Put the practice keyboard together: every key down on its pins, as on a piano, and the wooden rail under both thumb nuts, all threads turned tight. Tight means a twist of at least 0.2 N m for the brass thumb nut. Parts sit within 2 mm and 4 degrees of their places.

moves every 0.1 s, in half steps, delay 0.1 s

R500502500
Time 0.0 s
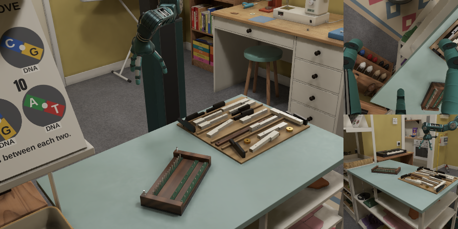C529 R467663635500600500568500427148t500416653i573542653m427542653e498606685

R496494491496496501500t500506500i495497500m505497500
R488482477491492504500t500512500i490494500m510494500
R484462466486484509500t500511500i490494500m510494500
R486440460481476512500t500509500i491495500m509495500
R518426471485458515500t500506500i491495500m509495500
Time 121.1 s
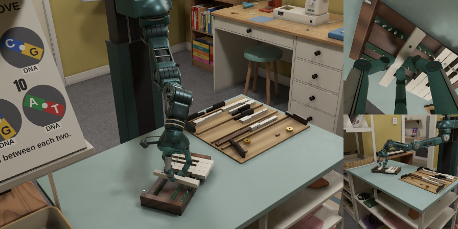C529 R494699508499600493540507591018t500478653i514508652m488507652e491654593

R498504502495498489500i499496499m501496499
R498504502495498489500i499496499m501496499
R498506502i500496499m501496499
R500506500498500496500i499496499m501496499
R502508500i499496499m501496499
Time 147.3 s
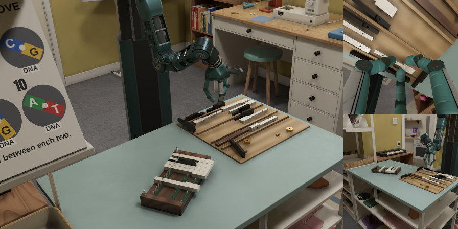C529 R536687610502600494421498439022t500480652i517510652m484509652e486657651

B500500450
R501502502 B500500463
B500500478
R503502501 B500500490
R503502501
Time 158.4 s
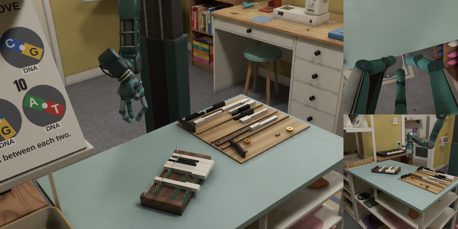C529 R454687585497600495402498518022t500480652i517510652m484509652e450657650

B500500487
B500500487
B500500489
B500500490
B500500492
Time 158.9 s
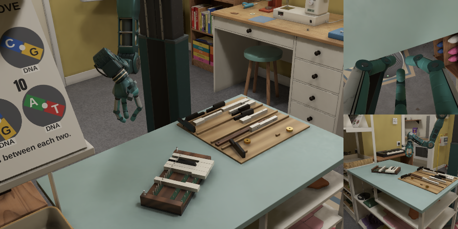C529 R449687586497600495403498522022t500480652i517510652m484509652e448657651

B500500493
B500500495
B500500497
hold
hold
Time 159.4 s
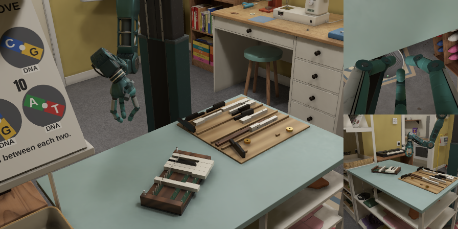C529 R447687586497600495403498524022t500480652i517510652m484509652e447657651

hold
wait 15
B498500504
B493500516
B486500533
R504500501 B479499549
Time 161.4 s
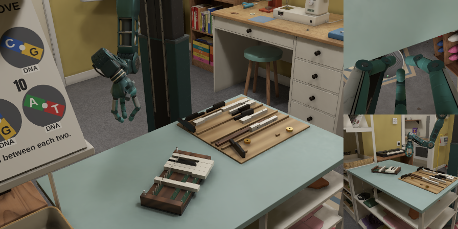C529 R451687587497600495402498521022t500480652i517510652m484509652e451657653

R506500502 B474499561
B471498570
B469498574
R500502500 B468498575
B469498569
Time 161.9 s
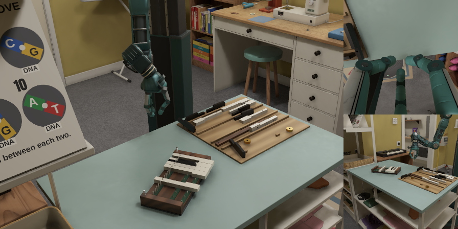C529 R483687598498600495400498499022t500480652i517510652m484509652e468657662

B473498562
R499502502 B478499550
B485499535
B492500518
R496504496 B498500502
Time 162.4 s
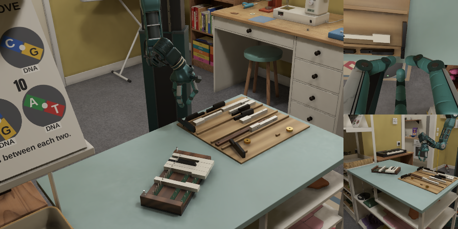C529 R507687613499600494402497480022t500480652i517510652m484509652e479657671

R496504496 B500500486
B500500471
R497502500 B500500457
B500500446
B500500436
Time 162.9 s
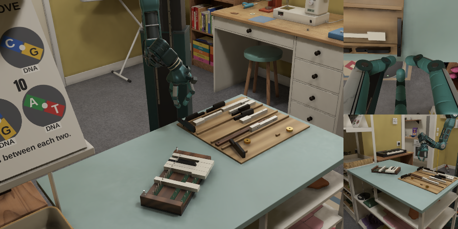C529 R497687610498600494401498489022t500480652i517510652m484509652e474657671

R498502499 B500500428
B500500423
R498502499 B500500420
B500500421
B500500424
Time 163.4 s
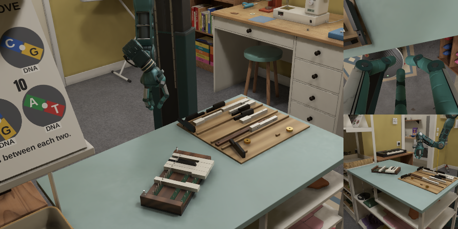C529 R469687609497600495401498515022t500480652i517510652m484509652e462657674

B500500429
B500500438
B500500448
B500500460
R502502500 B500500474
